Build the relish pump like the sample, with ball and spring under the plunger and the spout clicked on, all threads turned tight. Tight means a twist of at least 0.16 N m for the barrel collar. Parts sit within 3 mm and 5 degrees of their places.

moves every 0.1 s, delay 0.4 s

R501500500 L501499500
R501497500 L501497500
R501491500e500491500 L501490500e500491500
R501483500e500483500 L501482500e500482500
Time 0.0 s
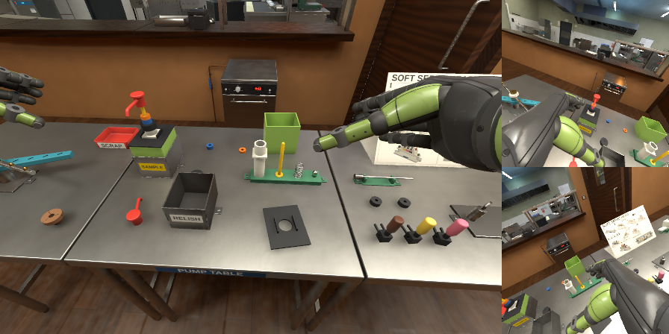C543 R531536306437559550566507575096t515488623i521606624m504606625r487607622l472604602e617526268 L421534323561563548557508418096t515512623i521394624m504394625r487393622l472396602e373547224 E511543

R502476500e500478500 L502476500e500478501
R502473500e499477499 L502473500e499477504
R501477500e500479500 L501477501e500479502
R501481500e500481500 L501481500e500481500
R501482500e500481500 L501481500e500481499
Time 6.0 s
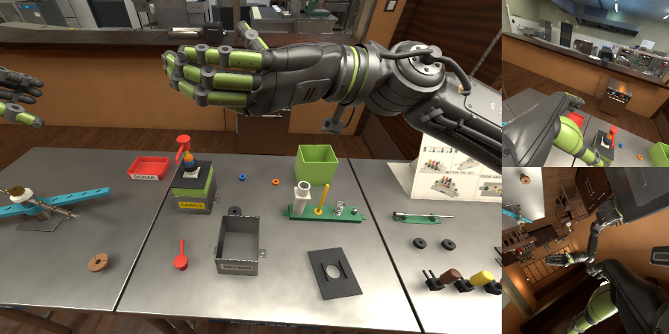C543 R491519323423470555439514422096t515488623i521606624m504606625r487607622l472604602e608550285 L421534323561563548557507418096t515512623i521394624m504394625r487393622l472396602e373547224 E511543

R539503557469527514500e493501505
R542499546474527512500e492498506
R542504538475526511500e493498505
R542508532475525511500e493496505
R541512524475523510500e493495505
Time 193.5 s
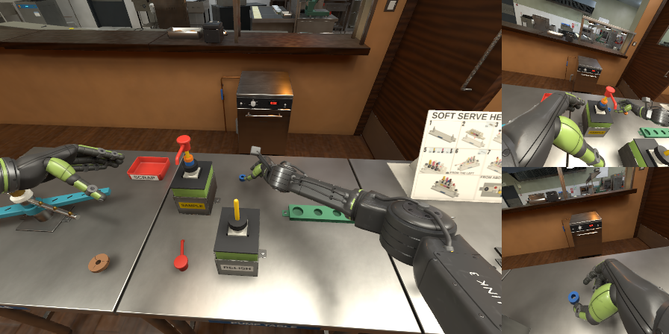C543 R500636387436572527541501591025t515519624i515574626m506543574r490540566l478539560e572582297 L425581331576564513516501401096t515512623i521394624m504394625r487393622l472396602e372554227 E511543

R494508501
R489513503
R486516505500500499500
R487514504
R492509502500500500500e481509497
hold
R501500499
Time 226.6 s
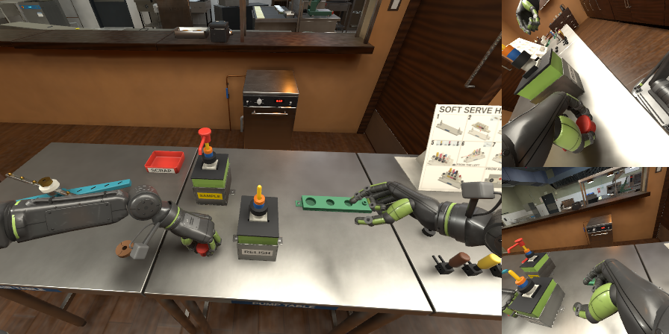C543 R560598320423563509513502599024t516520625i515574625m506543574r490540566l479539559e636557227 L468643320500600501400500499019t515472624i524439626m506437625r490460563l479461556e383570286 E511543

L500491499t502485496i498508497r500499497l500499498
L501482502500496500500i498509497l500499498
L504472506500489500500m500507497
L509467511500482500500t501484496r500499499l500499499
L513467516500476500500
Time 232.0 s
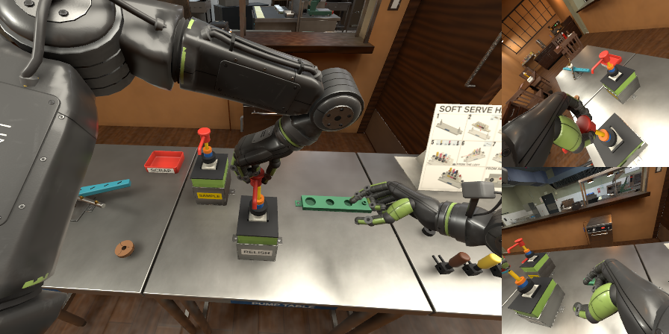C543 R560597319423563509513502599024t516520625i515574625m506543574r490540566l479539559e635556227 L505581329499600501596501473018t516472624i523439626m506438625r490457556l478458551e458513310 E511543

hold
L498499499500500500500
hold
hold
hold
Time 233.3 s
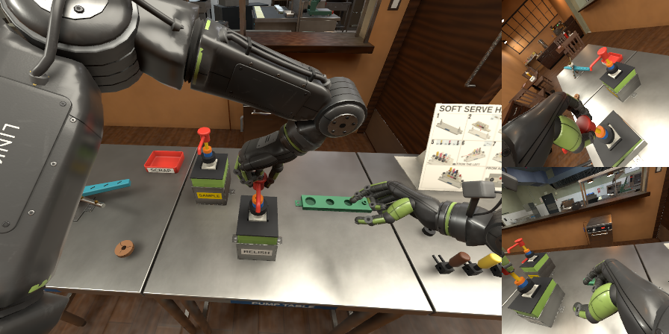C543 R560597319423563509513502599024t516520625i515574625m506543574r490540566l479539559e635556227 L506584329498600500597502475018t515471624i523439626m506438625r490457556l478458551e463511308 E511543

L499511499
L499512498
L499512498
L499512499
Lt503479494i498510497
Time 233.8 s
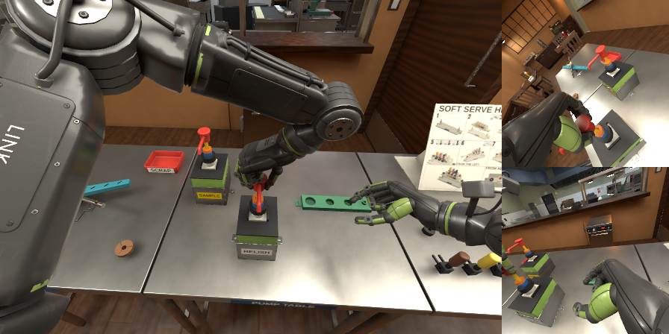C543 R560597320423563509513502599024t516520625i515574625m506543574r490540566l479539559e635556228 L507586330499600499597501474017t514471624i523440625m506439624r490457556l478458551e462512309 E511543

hold
L498505498
L498502498
L499500499
L499498499
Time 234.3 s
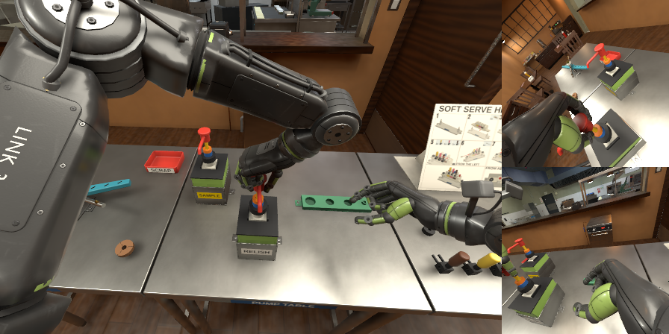C543 R560597320423563509513502599024t516520625i515574625m506543574r490540566l479539559e635556228 L507588330498600500597501474016t513471624i523441625m506439623r490457556l478458551e463513310 E511543

L498498498500501500500
L498498498
hold
hold
hold
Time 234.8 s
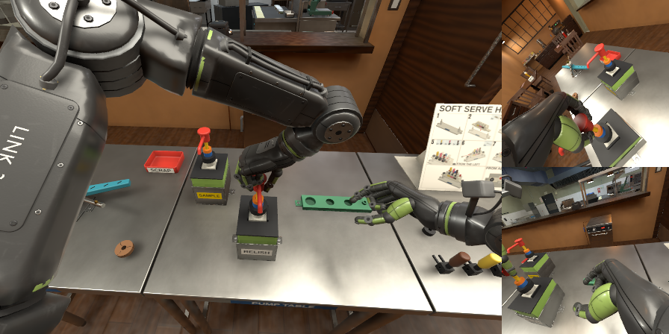C543 R560597320423563509513502599024t516520625i515574625m506543574r490540566l479539559e635556227 L507587329498600499596501474016t514471624i524440625m506438624r490457556l478458551e463513309 E511543

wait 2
L499501499t503475491i498514495m500512495
L499503499t503474490
L499506499
L499508499t503473490
L498510499
L498511499
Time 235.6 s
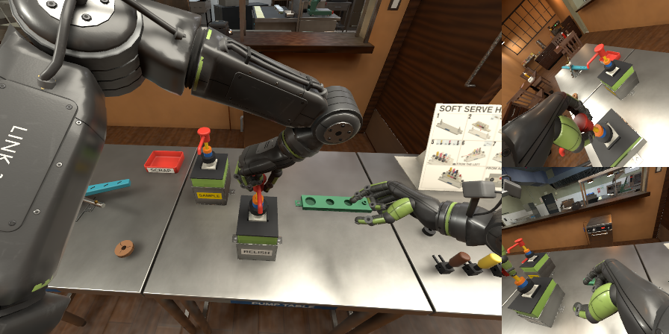C543 R560597319423563509513502599024t516520625i515574625m506543574r490540566l479539559e635556227 L506587329498600499596501473016t514470624i524440625m506438624r490457556l478458551e462512309 E511543

L498511499
hold
L499498499t501482493i497511496m500509497
L499495499t501480492i497512495m500510496
L498492499
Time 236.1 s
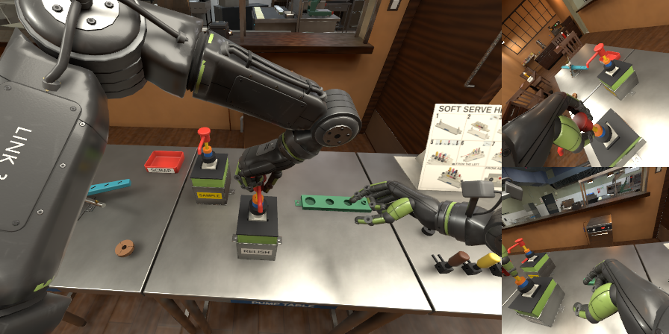C543 R560597320423563510513502599024t516520625i515574625m506543574r490540566l479539559e635556228 L506589330498600500596501473014t514469624i525441625m506440624r490457556l478458551e463513310 E511543

L498490499t501479492i497513495m499511495
hold
L499497499
hold
hold
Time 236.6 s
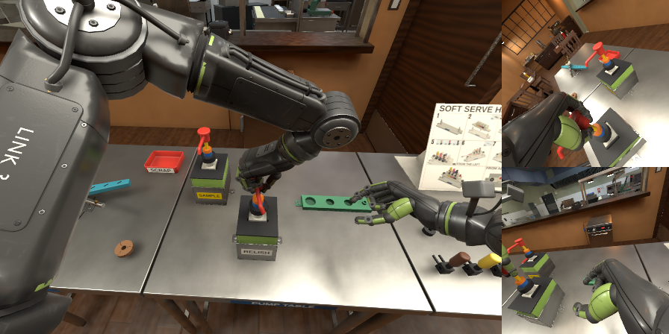C543 R560597320423563509513502599024t516520625i515574625m506543574r490540566l479539559e635556227 L506589329498600499596501473006t516464623i524444624m506442624r490457556l478458551e463513310 E511543

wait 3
L499499499500503503500t500479491
L500499499499506507500
L501499498498509510500
L502499498498510511500e515511503
L501499498498509511500e511517507
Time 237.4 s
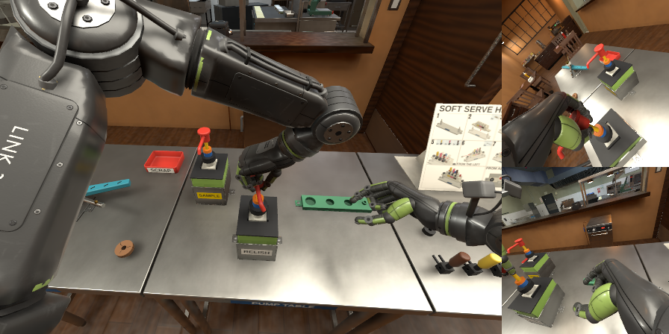C543 R560597319423563509513502599024t516520625i515574625m506543574r490540566l479539559e635556227 L506587329499600499596501473005t516464623i524444625m505443624r490457556l478458551e462513309 E511543

L500500499498508509500t499479491m500511494e509516507
L499500499499505505500
hold
Lt498481493i498510496m501509495
Lt497486495i498508497m501507496
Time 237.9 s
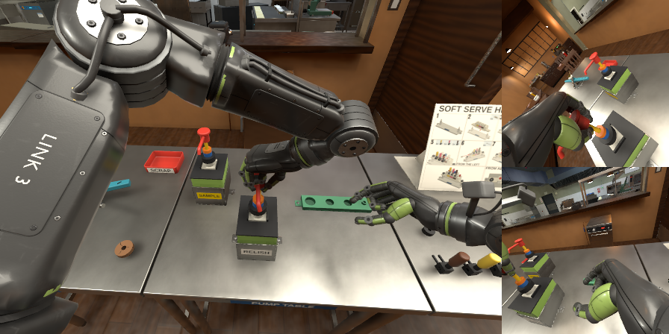C543 R560597320423563510513502599024t516520625i515574625m506543574r490540566l479539559e635556227 L507587329481598497590516459006t516464623i524444625m505443624r490457556l478458551e468517310 E511543

hold
Li498507498
Lt500486495
hold
hold
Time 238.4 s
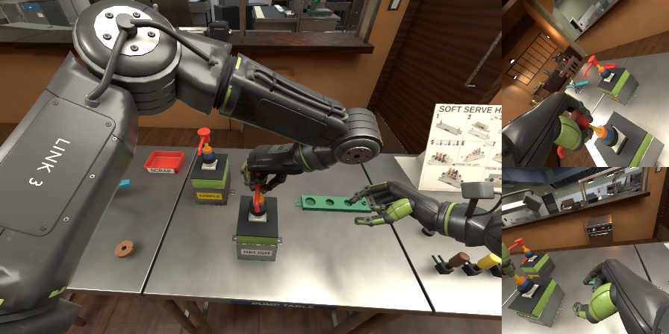C543 R560598319423563509513502599024t516520625i515574625m506543574r490540566l479539559e635556227 L507588329477597497587519454006t514465623i524444624m506443624r490457556l478458551e470519311 E511543

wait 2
L500499500500498504500
L501500500499497508500e520500492
L501501500499497508500e522497489
L500500499499497506500e518497490
L499501499
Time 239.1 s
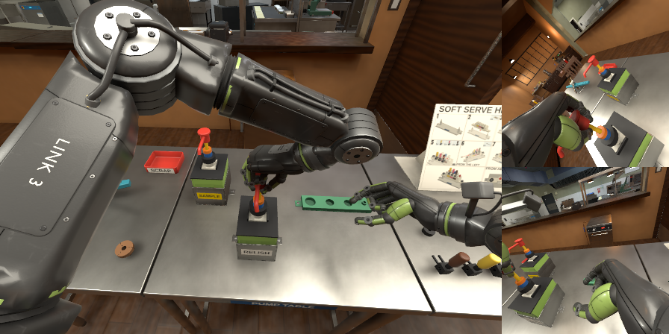C543 R560598319423563509513502599024t516520625i515574625m506543574r490540566l479539559e635556227 L507588329477597497587519455006t513465623i524444625m506443624r490457556l478458551e470519311 E511543

L498502500500500501500
L497503500
L498503499
L499503499
L500503499
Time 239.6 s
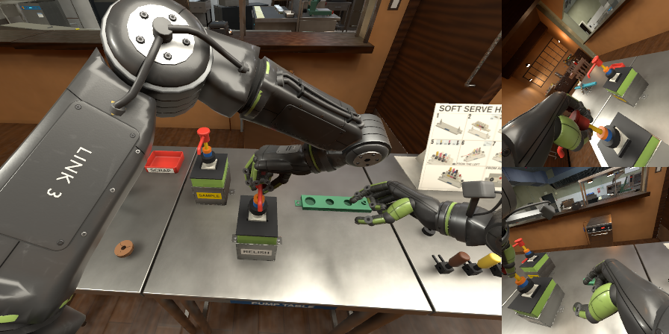C543 R560597320423563509514502599024t516520625i515574625m506543574r490540566l479539559e635556227 L507588329466594494586528458006t513465623i524444625m506443624r490457556l478458551e478518307 E511543

Lt502484495i498509497m499509495
Lt502481493i498511496m499511494
Lt503478492i497512495m499512493
L499502499t503479492
Lt503478491i496513495m500512493
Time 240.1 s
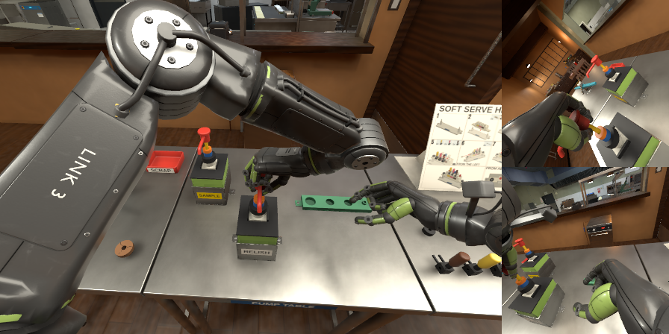C543 R560597320423563509513502599024t516520625i515574625m506543574r490540566l479539559e635556228 L507589329466594494586529458006t513465623i524443625m506443624r490457556l478458551e478519308 E511543

hold
hold
hold
hold
hold
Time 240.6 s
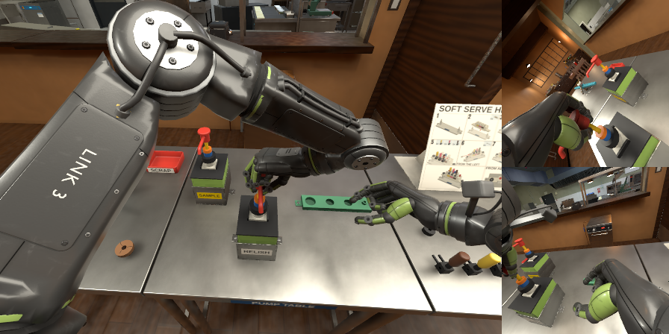C543 R560597320423563509513502599024t516520625i515574625m506543574r490540566l479539559e635556228 L507589329466594494586529458004t513464623i524443625m505445623r490457556l478458551e478519308 E511543

hold
hold
hold
hold
hold
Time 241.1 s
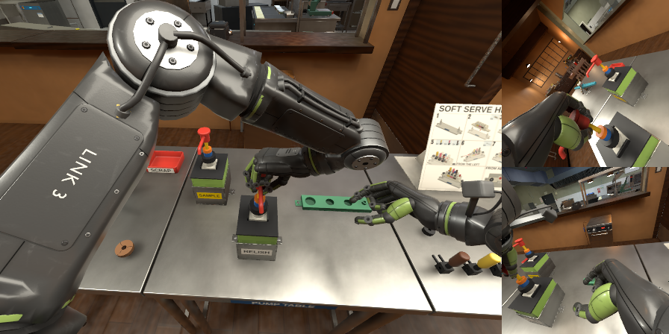C543 R560597320423563509513502599024t516520625i515574625m506543574r490540566l479539559e635556228 L507589329466594494586529458004t514463623i524443625m505445623r490457556l478458551e478519308 E511543

hold
hold
hold
hold
hold
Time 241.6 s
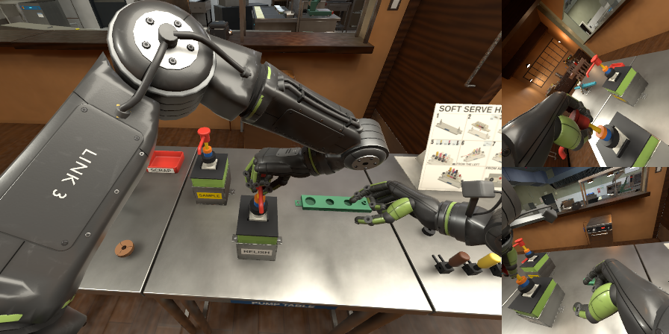C543 R560597320423563509513502599024t516520625i515574625m506543574r490540566l479539559e635556228 L507589329466594494586529458004t514463623i524443625m505445623r490457556l478458551e478519308 E511543

Lt503479492i497515494
hold
hold
L499502499
L499503500
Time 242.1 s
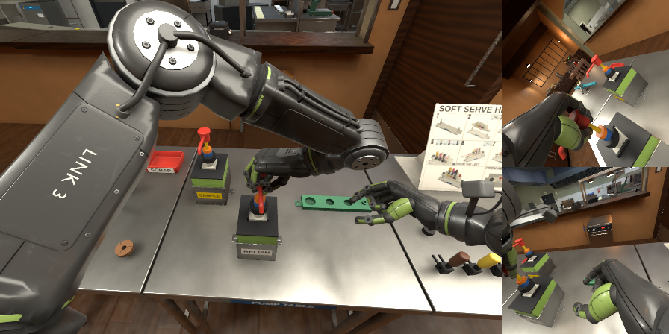C543 R560597320423563509513502599024t516520625i515574625m506543574r490540566l479539559e635556228 L507589329466594494586529458004t514463623i524443625m505445623r490457556l478458551e478519308 E511543

L499504500
L500505500
hold
hold
hold
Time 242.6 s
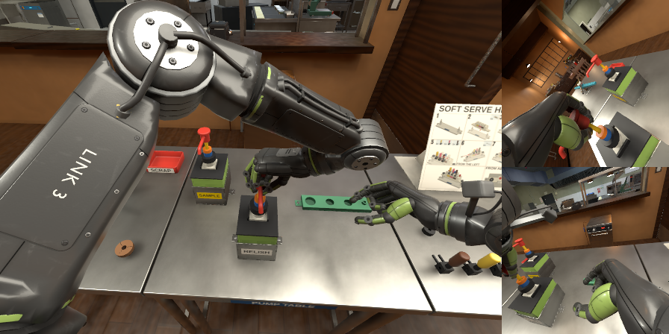C543 R560597320423563509513502599024t516520625i515574625m506543574r490540566l479539559e635556228 L507589329466594494586529458004t514463623i525444625m505445623r490457556l478458551e478519308 E511543

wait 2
L499504500498500500500t504479492
L499503500496500500500
L499502500496500500500
L499502499497500500500
L499502499
hold
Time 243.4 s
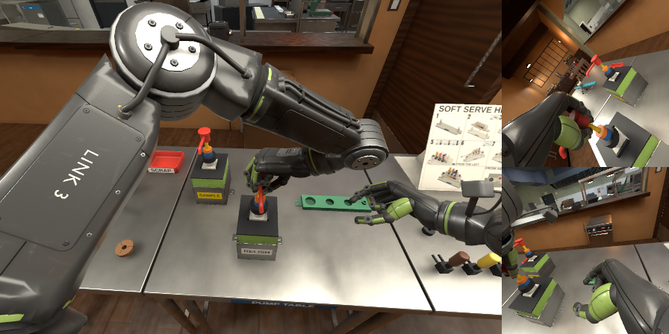C543 R560597320423563509513502599024t516520625i515574625m506543574r490540566l479539559e635556228 L507590329465594493586529458003t514463623i525444625m505445623r490457556l478458551e479520309 E511543

hold
hold
Lt503482493i496512495m500509495
Lt501493498i498505498m500504498
Lt500501500i500499500m500499500
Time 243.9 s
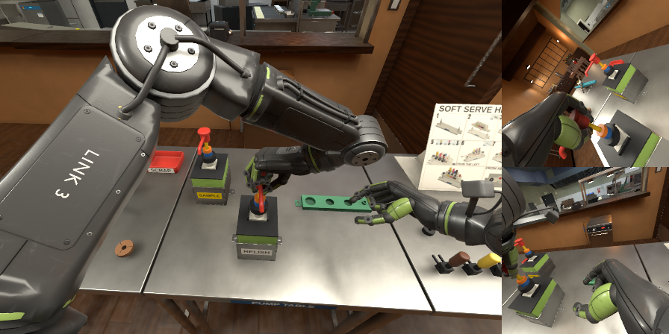C543 R560597320423563509513502599024t516520625i515574625m506543574r490540566l479539559e635556228 L507589329465593489586527457003t514463623i525444625m505446623r490457556l478458551e478520309 E511543

Lt500502500i500498500m500498500
hold
hold
hold
hold
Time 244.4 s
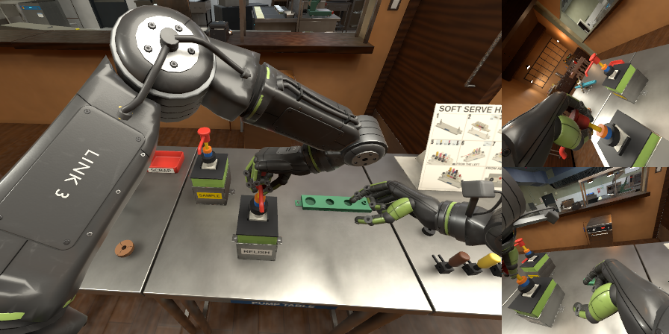C543 R560597320423563509513502599024t516520625i515574625m506543574r490540566l479539559e635556228 L507589329465593489586527457005t514464623i526443625m506444623r490457556l478458551e478520309 E511543

L499501499m499501499
L499502499i499502499
L499503499
L500504499r500499500
hold
Li500503499
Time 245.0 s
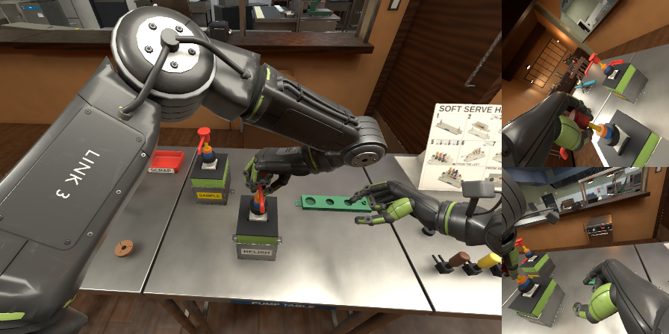C543 R560597320423563509513502599024t516520625i515574625m506543574r490540566l479539559e635556228 L507590329465593489586527457008t514465623i526441625m505443623r490457556l478458551e478520309 E511543

Lm501501499
hold
Li499503500r500501500
hold
Li498503500
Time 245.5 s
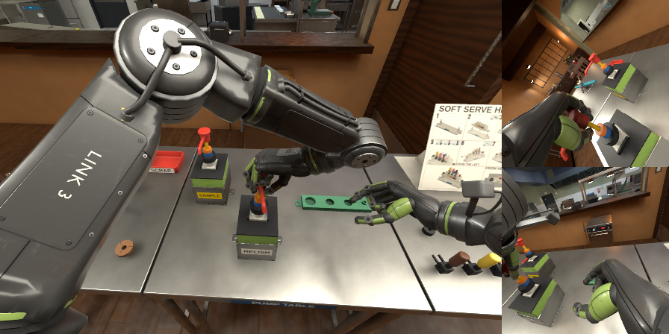C543 R560597320423563509513502599024t516520625i515574625m506543574r490540566l479539559e635556228 L507590329465593489586527457008t514465623i526441625m505443623r490456556l478458551e479521309 E511543

Li498503499
Lt500503500i499500499m500497501
L499501499
L498500499t500502500i499499499m499497501
L498499499r499500500
L498498499
hold
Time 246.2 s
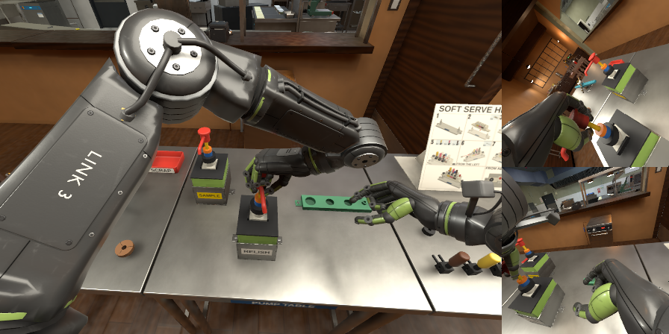C543 R560597320423563509513502599024t516520625i515574625m506543574r490540566l479539559e635556228 L507590329465593489586527457009t514466623i526441625m506443623r490457556l478458551e479521309 E511543

hold
hold
hold
Li500501500
Li501501500
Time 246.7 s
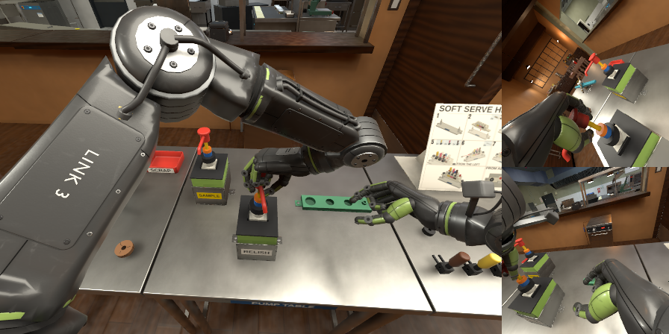C543 R560597320423563509513502599024t516520625i515574625m506543574r490540566l479539559e635556227 L507590329465593489586527457013t514468623i525439625m505440623r489457556l478458551e478520309 E511543

hold
hold
hold
hold
hold
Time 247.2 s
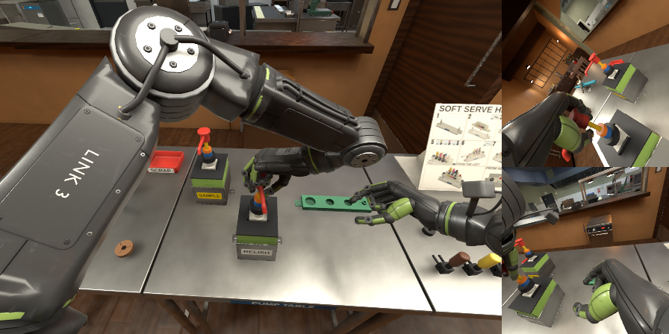C543 R560597320423563509513502599024t516520625i515574625m506543574r490540566l479539559e635556227 L507590329465593489586527457013t514468623i525439625m505440623r489457556l478458551e478520309 E511543

hold
hold
hold
hold
hold
hold
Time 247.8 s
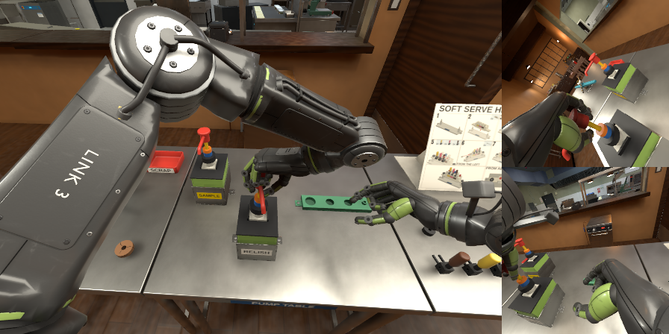C543 R560597320423563509513502599024t516520625i515574625m506543574r490540566l479539559e635556227 L507590329465593489586527457013t514468623i526439625m505440623r489457556l478458551e478520309 E511543

hold
hold
Li499500500
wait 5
Lt500502500i500496500m501498500r500500501l500500501
Lt501507501i500491501m501492501r501502503l501501504
Lt501507501i499491500m501492501r501504505l500501503
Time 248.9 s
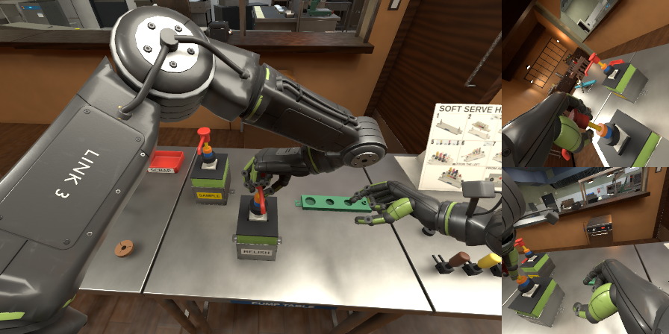C543 R560597320423563509513502599024t516520625i515574625m506543574r490540566l479539559e635556227 L507590329465593489586527457013t514468623i525439625m505440623r489457556l478458551e478520309 E511543

Lt501506501i499495500m501494501r500501505l501502505
Li499499500m500497501r500501503l500500503
Lr500500503l500500503
Lr500500504l500500502
L498498499501499497500r500500504
L498496499503497493500r500500505e489499505
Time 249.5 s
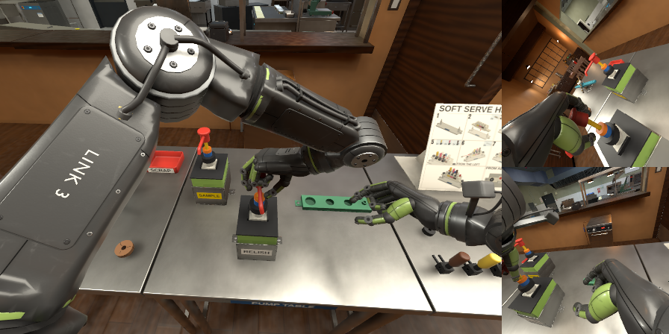C543 R560597320423563509513502599024t516520625i515574625m506543574r490540566l479539559e635556227 L507590329465593489586527457029t515475624i524430625m506432625r490459561l478460556e478520309 E511543

L497494499505494490500r500500504l501500501e482500508
L496493499506493488500e478501509
L496492500507492486500r500500499e479494504
L497492500507492486500l500501501e482484496
L497492499506492486500r500500498e485479492
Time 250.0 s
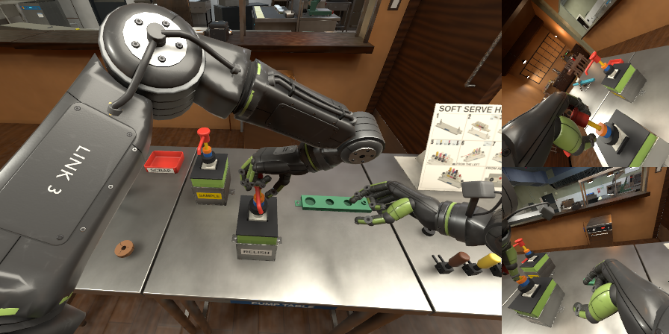C543 R560597320423563509513502599024t516520625i515574625m506543574r490540566l479539559e635557227 L507589328472596491589522461031t515476624i524430625m506431625r490460567l478460558e475520309 E511543

L497492498506492487500e483482493
L497493499506493488500r500500499
L497495500505495490500
L497496500503497493500
hold
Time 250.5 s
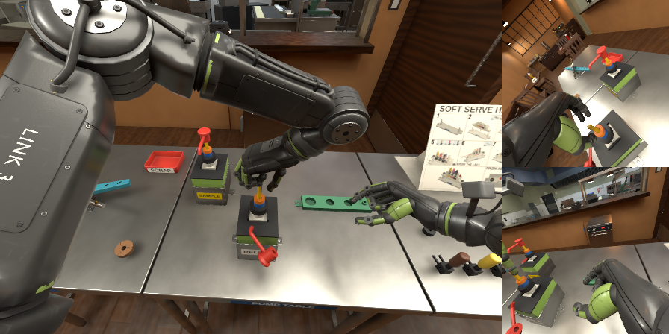C543 R560597319423563509513502599024t516520625i515574625m506543574r490540566l479539559e635557227 L507586329498600501597503477031t515476624i524430625m506431625r490460567l479461560e464514310 E511543

hold
hold
hold
hold
hold
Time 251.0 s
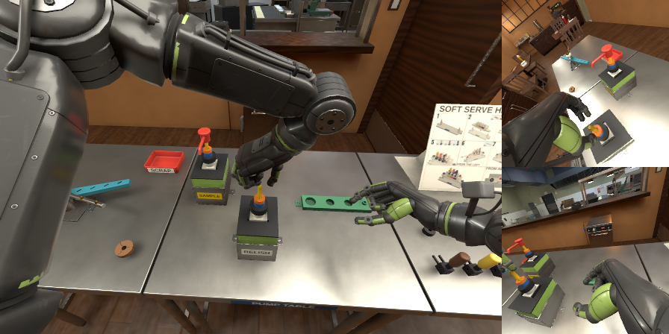C543 R560597320423563509513502599024t516520625i515574625m506543574r490540566l479539559e635556227 L507584330510599508598491483031t515476624i524430625m506431625r490460566l479461560e457510309 E511543

hold
hold
hold
E498507
E491530
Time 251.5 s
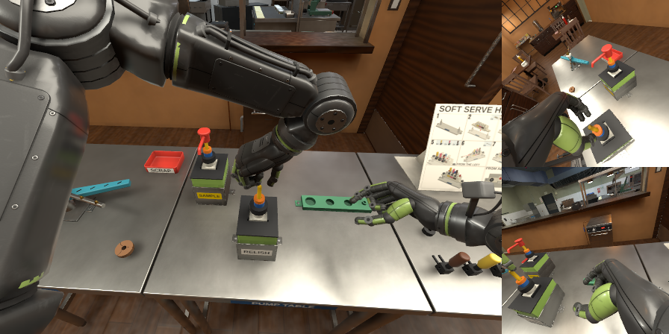C543 R560597319423563509513502599024t516520625i515574625m506543574r490540566l479539559e635556227 L507584330510599507598491483031t515476624i524430625m506431625r490460566l479461560e457510309 E511543

E482560
E475584
E474590
E479572
hold
hold
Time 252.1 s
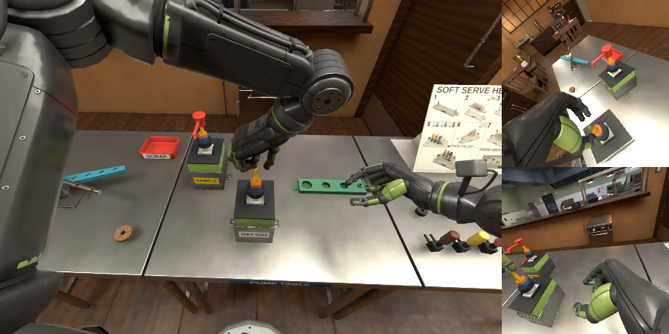C549 R557595322422563507510502599024t516520625i515574625m506543574r490540566l479539559e635554233 L504582331510599508599491486031t515476624i524430625m506431625r490460566l479461560e455508308 E509549

hold
hold
hold
hold
hold
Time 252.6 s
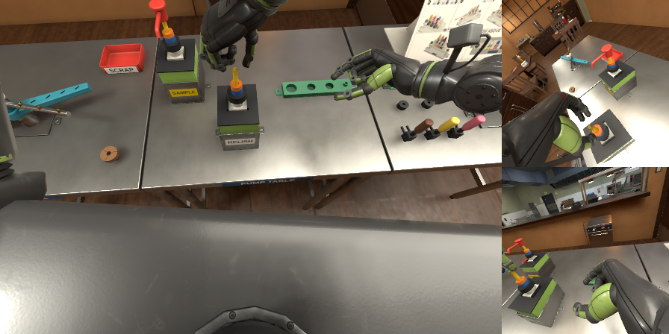C568 R548590333422563499500502600024t516520625i515574625m506543574r490540566l479539559e634549251 L494576336509599509600491496031t515476624i524430625m506431625r490460566l479461560e447502309 E503568

L499494499
L499487499
L498476501502500500500e501487491
L498467506504501500500e503478483
L498464520508504500500e504480483
L497466534512507500500e501488489
L494471544516509500500
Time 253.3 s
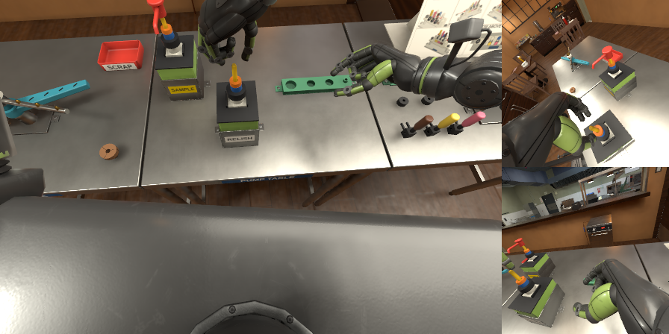C569 R548589333422563499500502600024t516520625i515574625m506543574r490540566l479539559e634548251 L494573336509599509600492496031t515476624i524430625m506431625r490460566l479461560e447501308 E503569

L490477550519510499500
L485483551521510497500
L480487549522511496500e472508505
L471495541521511496500e461511504
L462503529520510496500e453511500
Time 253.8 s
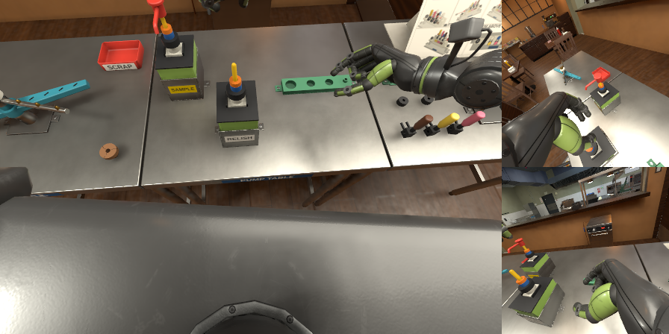C569 R548589333422563499500502600024t516520625i515574625m506543574r490540566l479539559e634548252 L493556351510596525599493485031t515476624i524430625m506431625r490460566l479461560e446493302 E503569

L456511511518510495500e440520497
L454516496515509495500e431533495
L457514491512507495500e436540493
L464509492509505496500e449537490
L475504497506503498500e467527492
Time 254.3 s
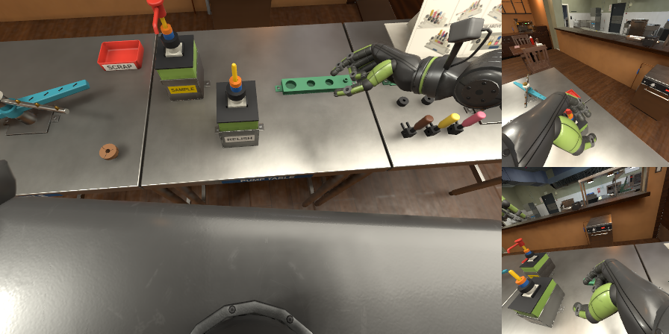C569 R548589333422563499500502600024t516520625i515574625m506543574r490540566l479539559e634548251 L480551376523580556594498465031t515476624i524430625m506431625r490460566l479461560e429496302 E503569

L486501501503502499500e482517495
L494499502
L498499500501500500500
hold
hold
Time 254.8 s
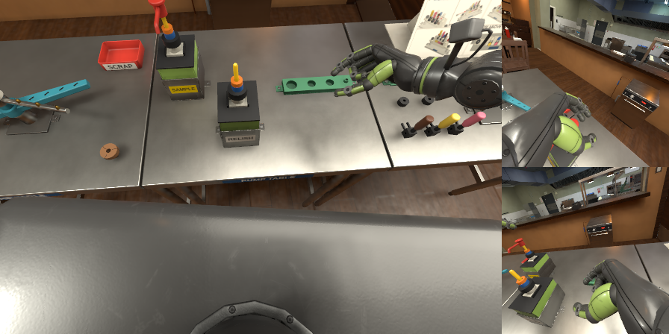C569 R548589333422563499500502600024t516520625i515574625m506543574r490540566l479539559e635548251 L461556375535565567589500454031t515476624i524430625m506431625r490460566l479461560e400514297 E503569

hold
B495500500
B487500500
B477500500
B469500500
